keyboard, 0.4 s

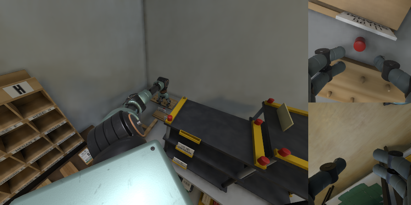R 288 745 -284, 15 98 -9, -22 13 97, 36, tips 0 -27 145, 12 26 147, -12 26 147. L 85 622 709, 9 99 8, -95 6 31, 38, tips 0 28 145, 12 -27 146, -12 -27 147. Base. Head 65 40. Camera 1489, 0 64 76, 100 0 0

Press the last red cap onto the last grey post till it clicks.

L> a1 f24 s2 j1 x1
